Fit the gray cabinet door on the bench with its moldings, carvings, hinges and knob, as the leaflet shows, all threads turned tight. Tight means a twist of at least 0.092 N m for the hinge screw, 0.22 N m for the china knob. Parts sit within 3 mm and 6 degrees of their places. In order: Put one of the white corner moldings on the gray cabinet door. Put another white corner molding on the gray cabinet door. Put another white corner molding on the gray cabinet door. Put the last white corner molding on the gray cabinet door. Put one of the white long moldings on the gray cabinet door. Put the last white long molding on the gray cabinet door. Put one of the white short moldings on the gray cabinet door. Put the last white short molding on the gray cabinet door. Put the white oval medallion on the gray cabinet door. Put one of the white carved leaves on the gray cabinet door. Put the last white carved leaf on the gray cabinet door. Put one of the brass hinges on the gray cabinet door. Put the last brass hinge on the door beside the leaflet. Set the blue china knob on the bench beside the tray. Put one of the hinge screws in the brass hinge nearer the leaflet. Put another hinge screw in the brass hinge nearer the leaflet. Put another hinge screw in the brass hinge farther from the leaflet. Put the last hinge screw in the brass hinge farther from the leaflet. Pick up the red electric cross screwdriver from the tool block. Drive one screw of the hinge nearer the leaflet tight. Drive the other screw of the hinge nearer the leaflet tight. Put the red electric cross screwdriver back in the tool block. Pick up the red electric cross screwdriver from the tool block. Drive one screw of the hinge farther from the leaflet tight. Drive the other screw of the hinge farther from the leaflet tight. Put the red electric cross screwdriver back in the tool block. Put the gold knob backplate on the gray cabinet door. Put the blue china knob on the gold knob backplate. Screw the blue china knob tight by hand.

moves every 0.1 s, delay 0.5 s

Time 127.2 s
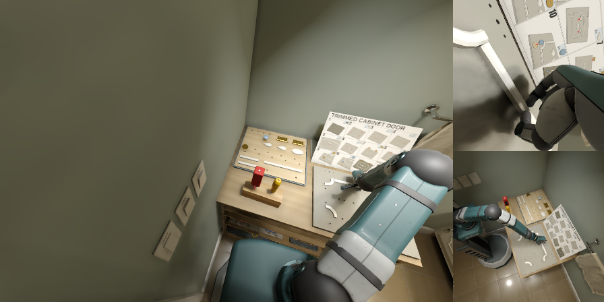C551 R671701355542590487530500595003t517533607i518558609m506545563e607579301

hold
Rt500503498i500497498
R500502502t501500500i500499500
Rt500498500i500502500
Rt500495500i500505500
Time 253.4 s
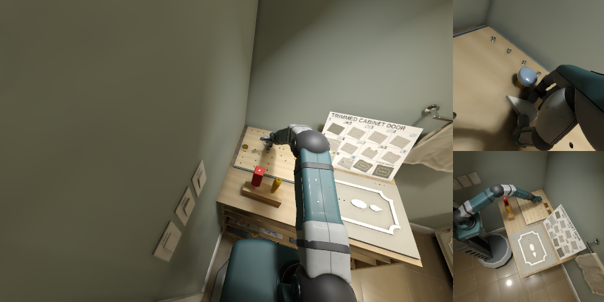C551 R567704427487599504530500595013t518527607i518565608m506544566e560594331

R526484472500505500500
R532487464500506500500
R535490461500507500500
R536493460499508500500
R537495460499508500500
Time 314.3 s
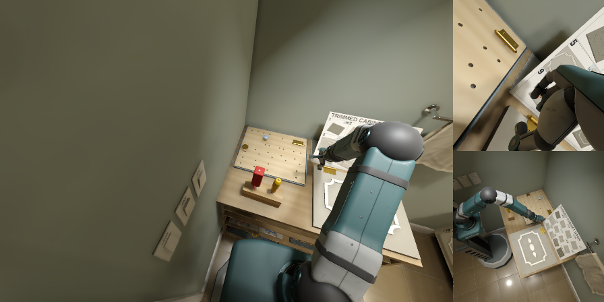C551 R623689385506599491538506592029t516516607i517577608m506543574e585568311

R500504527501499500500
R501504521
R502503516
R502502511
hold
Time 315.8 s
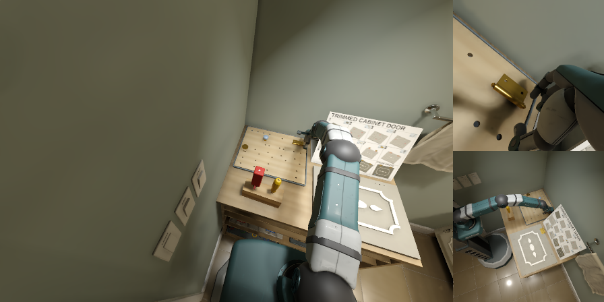C551 R618695420495599488539513591035t516513612i515583616m506543574e582598326

R497502496t498499500
R494501493500499500500
R491500492
R486500492500498500500
R483500495500498500500
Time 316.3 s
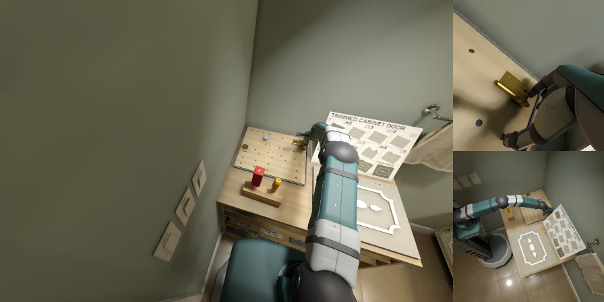C551 R617698420495599488539513591048t517504625i515590626m506543574e582600327

R481500499500497500500
R482500504500497500500
R486500507
R489500509500498500500
R492500510500498500500i501499500
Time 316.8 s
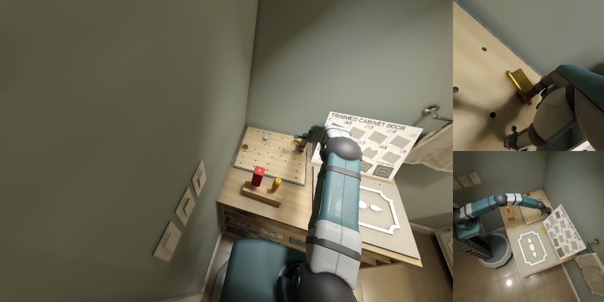C551 R613698417496599488537512592049t515503625i515591626m506543574e581595326

R494500510
R496500509i501498500
R498501508500499500500
R499500507
R500500507t501500500
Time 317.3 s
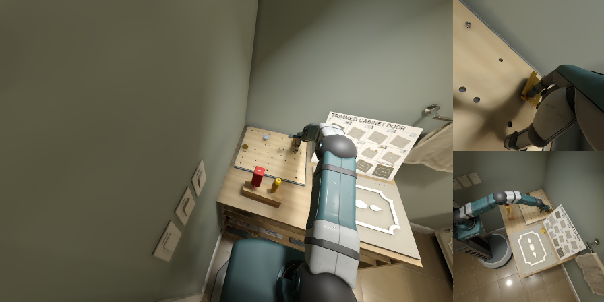C551 R606698420496599489533512594049t515503625i514591625m506543574e577594327

R500500506i501501500
R500500505
hold
hold
R501498499i500502500
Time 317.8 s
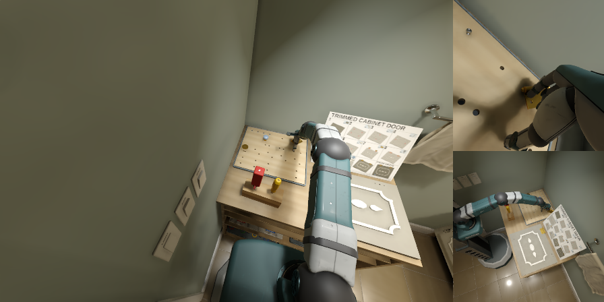C551 R605698424496599488532512594048t515503625i515589625m506543574e576599329

R500494497
R500486498i499501500
R500480499i499500500
R500485500
hold
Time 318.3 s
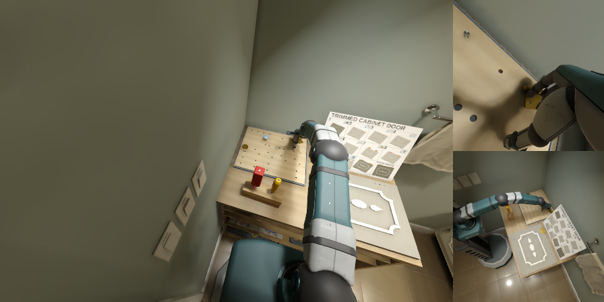C551 R605698425496599488532512594048t515503625i516590625m506543574e576601329

hold
hold
R504499503501495496500t500504496i500492490
R507499507503489492500t501510488i501488483
R509501509504486489500t501511486i501492489
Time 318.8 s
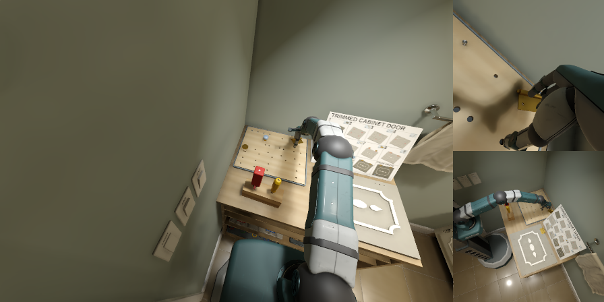C551 R605692425496599489532512594049t515503625i515591625m506543574e576596328

R508503509504486489500t500509496i501495501m500500499
R507503509504486488500t499499496i500500496m500501500
R506503508504486488500t499503497i500497498m500500499
R507504508503487488500t500513493i501488494m500500498
R507506508503487488500t500501499i500499500m500499500
R508506509503487487500t501506499i501494497m500500498
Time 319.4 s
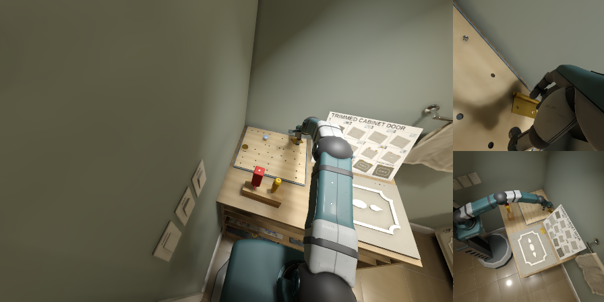C551 R607692427507599492520506598033t516513615i516579612m506543574e576597328

R509506509503488487500t500493498i499508498m500500502
R509506508503492491500
R508505507502496494500m500500502
R504503504501498497500
hold
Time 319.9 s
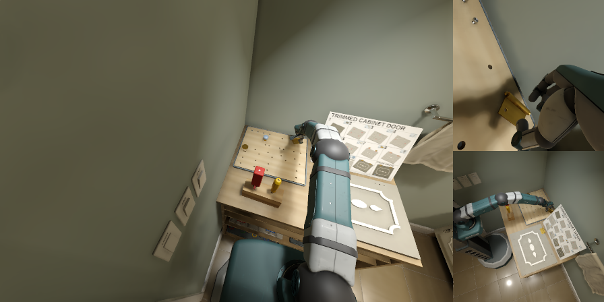C551 R612694433531595504494498600022t516521610i516572610m506543573e577602329

hold
hold
R501500500
R500501500
R500510500
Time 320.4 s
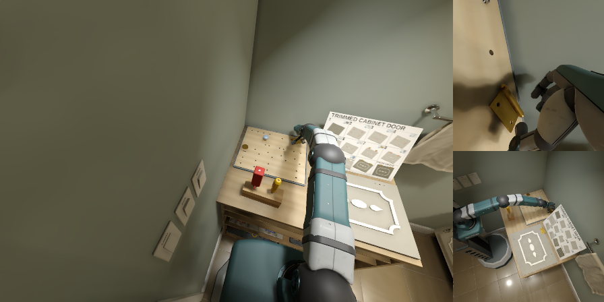C551 R616696436542590511483497598030t516516607i516579608m506543574e577606329

R499518500500499500500
R499520500
R499515500
R500509500500500500500
R500505500
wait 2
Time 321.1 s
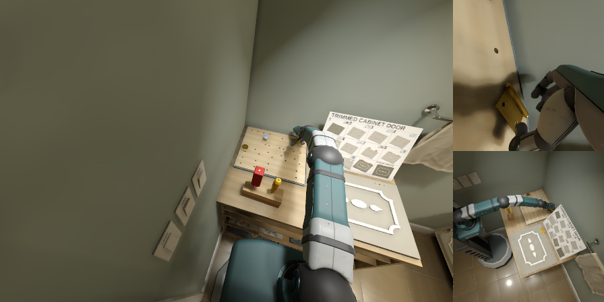C551 R616700436542590511483497598030t516516607i516579608m506543574e577610330

Rt501504499i501495500
R501501499
Rt501505500i501495500
R500500500t501504500i500495500
R499500501t500502500i500495500
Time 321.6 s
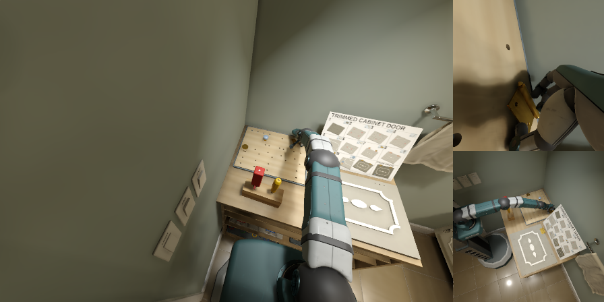C551 R616704437542590511482497598030t515516607i516579608m506543574e577614330

Rt500500499i500498499
Rt501504499i501496498m500500497
Rt501507498i501494497
Rm500500497
Rt501508498i501493498m500500497
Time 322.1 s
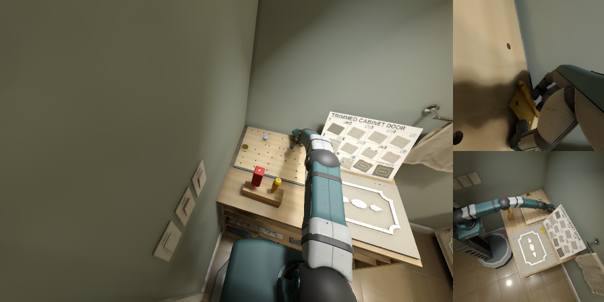C551 R616704436542590510482497598023t516520607i516573608m506543574e577614330

Rt501507498i501494498m500500497
Ri501493498m500500497
Rm500500497
R500499500m500500497
R500495500m500500497
R500490500i501494498m500500497
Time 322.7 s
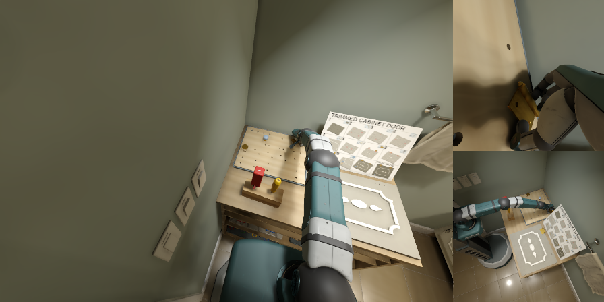C551 R616704436542590510482497598023t516520607i517572607m506544571e577614330

R500485500t501506498i500495498
R497485494t501503499i500497499m500501498
R490488483500499500500m500501500
R486490469500499499500
R484489458500499499500t500504498i501496499
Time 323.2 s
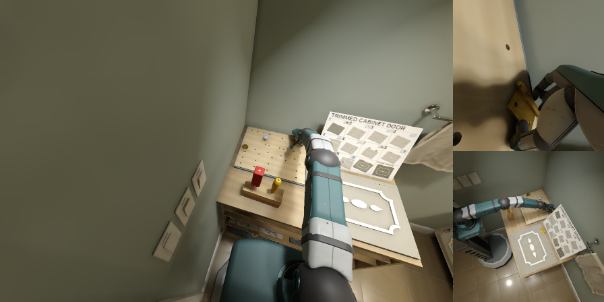C551 R616703436542590511482497598023t516520607i517572608m506544565e577612330

R487489450t500505498i501495499
R493490447499501499500t500506498i501494498m500500499
R501491446499502499500
R508491446498503499500t500507498i501493498
R514492446498504499500
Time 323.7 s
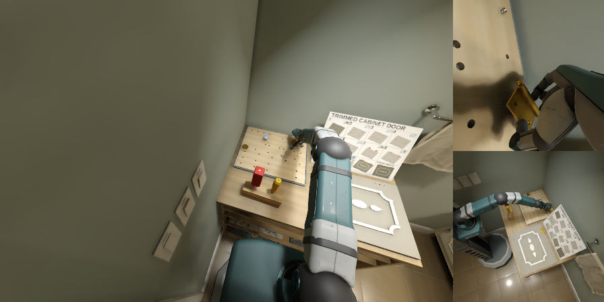C551 R612697427543589512481496598024t517520607i517572608m506545564e576598328

R520493448499506499500
R525494450499507499500
R529495452499507499500
R533496455499508499500
R537497457499509499500
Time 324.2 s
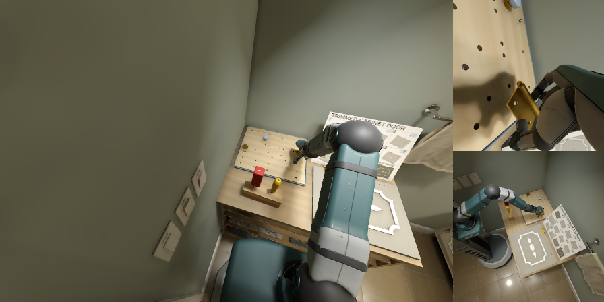C551 R611692400545589510483497599023t517520607i517572608m506545563e576574320

R540498459498509499500
R543498461499509499500
R545499464499510499500
R547499466499510499500
R549500469499509498500
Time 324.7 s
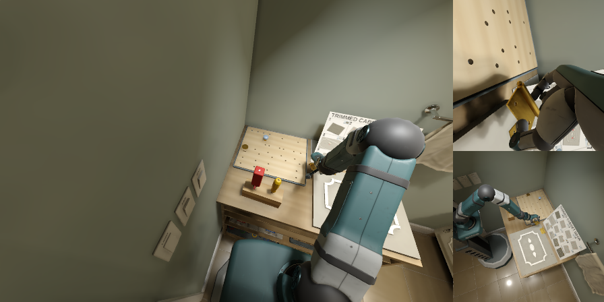C551 R626689373548588503498498600023t517520607i517572608m506545563e584563308

R550501472499509498500
R553502476499509499500
R554503481499508499500
R555504487499507499500
R556505492499506499500
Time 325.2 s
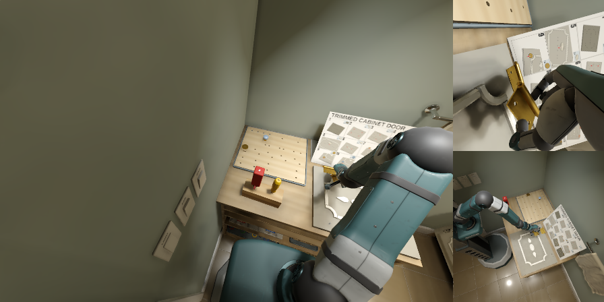C551 R646688356549587493513500599023t517520607i517572608m506545563e592562301

R555506500499505499500
R554508508499503499500
R549508515500502499500
R542508519500501499500
R532507522
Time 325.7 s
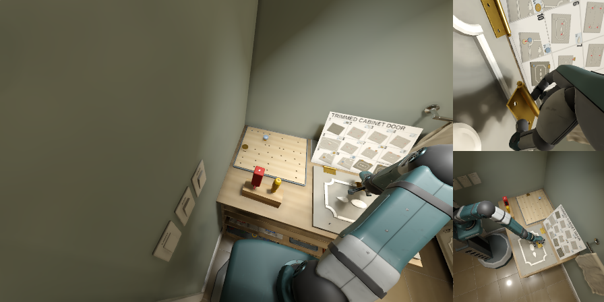C551 R674690346549586485528502596023t517520607i517572608m506545563e604568295

R523507522500499499500
R516506520
R511505516
R507506510
R503508505
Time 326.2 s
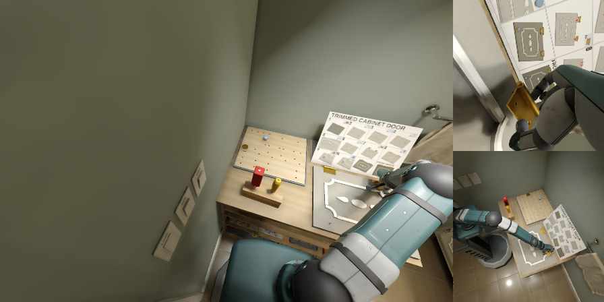C551 R700694353549585481532503595023t517520607i517572608m506545563e615588296

R500509502
R499507501
R499505500
hold
R500500500t499507497
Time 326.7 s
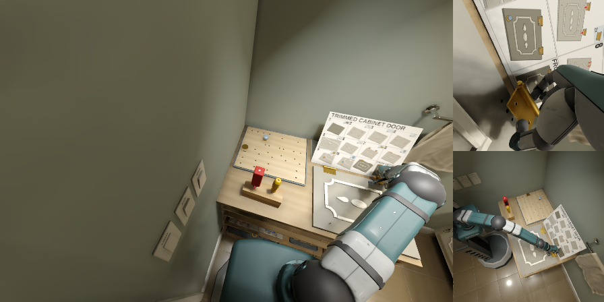C551 R706698359549585482531502595023t517520607i517572608m506545563e617598298

hold
R500499500500500500500
hold
hold
hold
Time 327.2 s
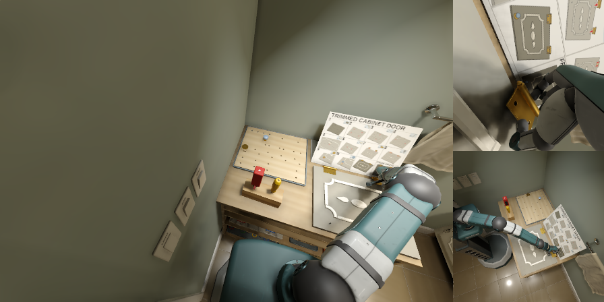C551 R706701360549585482531502595023t517520607i517572608m506545563e617600299

hold
R499500500501502502500
R499500500502504504500
R499501500501503504500
hold
R499502500
R500502500
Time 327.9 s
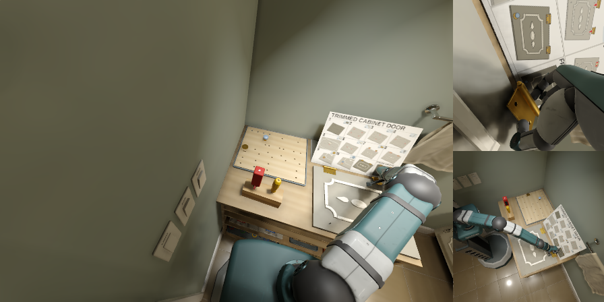C551 R706700360549585482532502595023t516520607i517573608m506545563e617600299

R500503500
hold
hold
hold
R500501500
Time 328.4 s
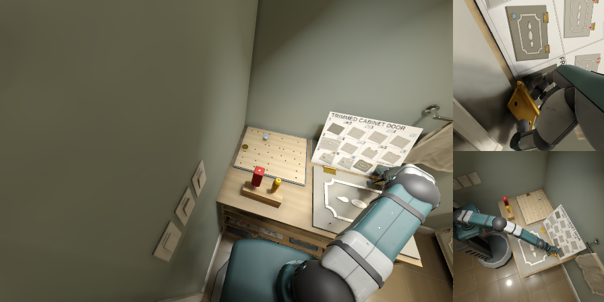C551 R706701360545587481535502594023t516520607i517573608m506545563e617601299

R500502500
R500503500
R500502500
R500502500i501494499
Rt500504498i500496499
Rt501503498i500497499
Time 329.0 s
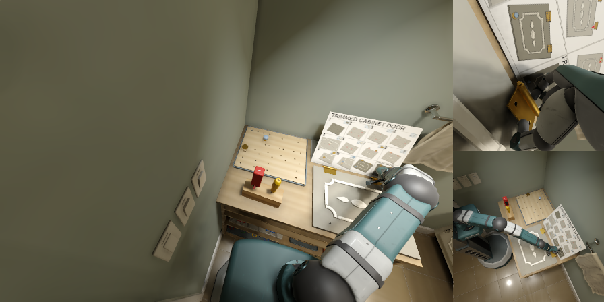C551 R706702360545587481535502594023t516520607i517573608m506545563e618602299

Rm500500501
hold
Rm500500502
Rt500502499m500500501
Rt500501500i500499500m500500499
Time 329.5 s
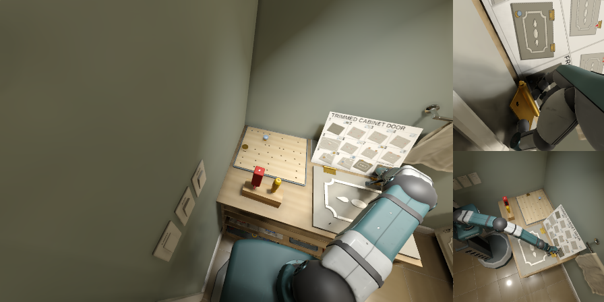C551 R706703360545587481535502594023t516520607i517573608m506545563e618603299

Rt500499500i500501500m500500499
Rt499497500i499503500
Rt499496500i500504500
Rt500497500i500503500m500499502
Rm500499505
R500499499m500499507
R500498499m500500506
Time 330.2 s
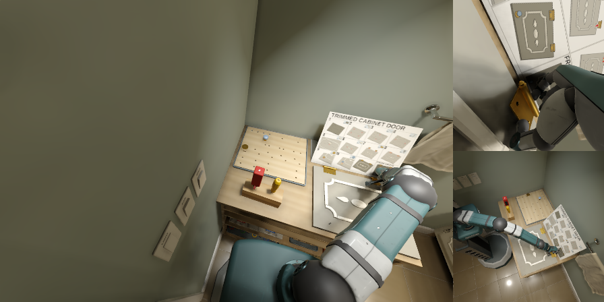C551 R706703360545587481535502594024t516520607i516574608m506545564e618603299

R500494499m500500505
R500490500
R500484500m500500502
R500482500
R500487500m500500501
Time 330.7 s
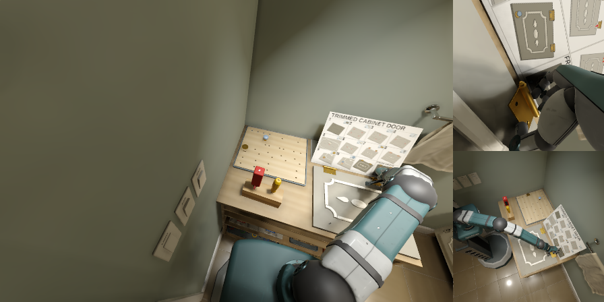C551 R706703359545587481535502594029t516516607i516577608m506543568e618603299

R500495500
hold
hold
R500500500
hold
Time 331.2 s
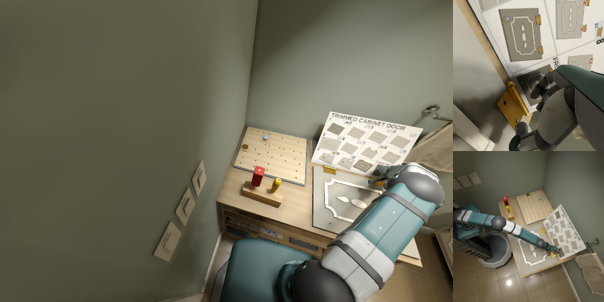C551 R706697359545587481535502594029t516516607i516577608m506543574e617598298

R500501501
hold
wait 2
R497493498501501500500
R493487496502502501500
R479484498503503504500
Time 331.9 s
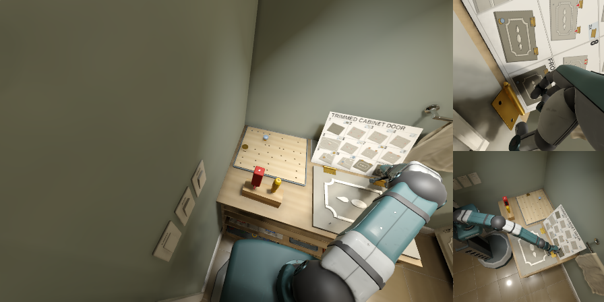C551 R706696360545587481535502594029t516516607i516577608m506543574e617597298

R466486502504503506500
R456488509504502506500
R451489514504501506500
R449490518504500506500
R450491520503500506500
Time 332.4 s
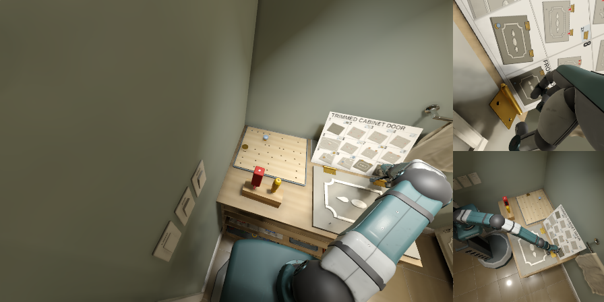C551 R704693359544588482537501593029t516516607i516577608m506543574e616594298

R450492521503499506500
R450492523503498506500
R450493524503498506500
R450493526502498506500
R450494526502497505500
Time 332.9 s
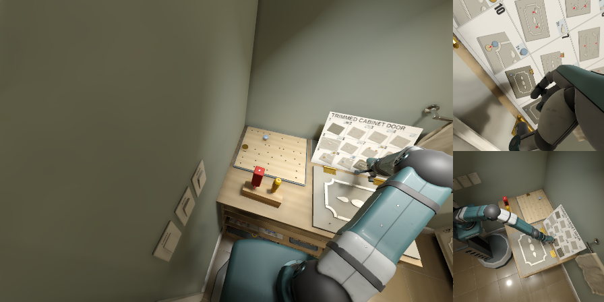C551 R677686366533594488539498592029t516516607i516577608m506543574e605576301

R451494526502497505500
R451495527502497505500
R451495527501496505500
R451495528501496505500
R451495528501496505500
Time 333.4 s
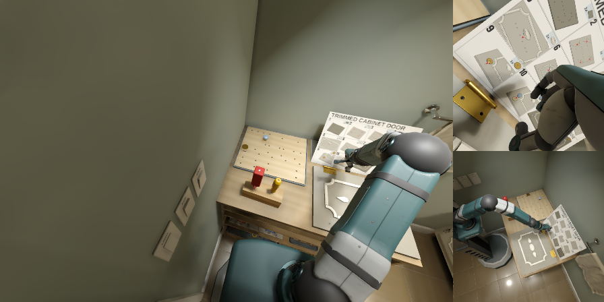C551 R653683377525597493536497593029t516516607i516577608m506543574e596569304

R451496529501496505500
R451496530501496505500
R452497529501496505500
R452497530501496504500
R452498530501496504500
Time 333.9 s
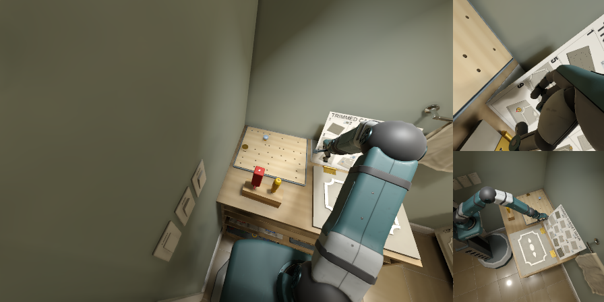C551 R626680393516599498529498596029t516516607i516577608m506543574e583566311

R452498531500496504500
R453498531500496504500
R453499531500496504500
R454500532500496504500
R455501533500496503500
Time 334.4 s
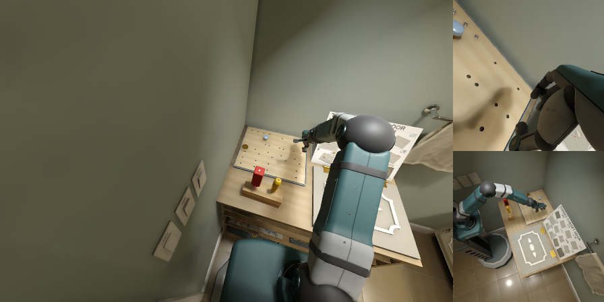C551 R603679406509600500523498597029t516516607i516577608m506543574e575567315

R459501531500496502500
R465502528501496502500
R472502522501497501500
R479502517501497501500
R485502513500498500500
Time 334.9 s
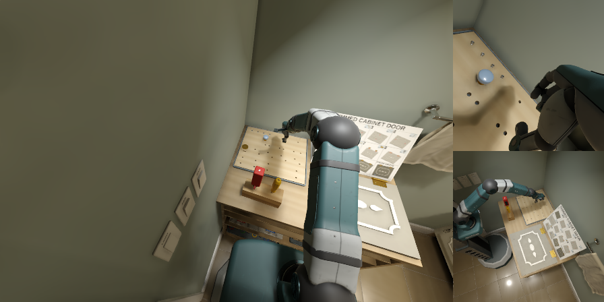C551 R579678423502600499516500599029t516516607i516577608m506543574e565574322

R488502510500498500500
R493501506
hold
hold
hold
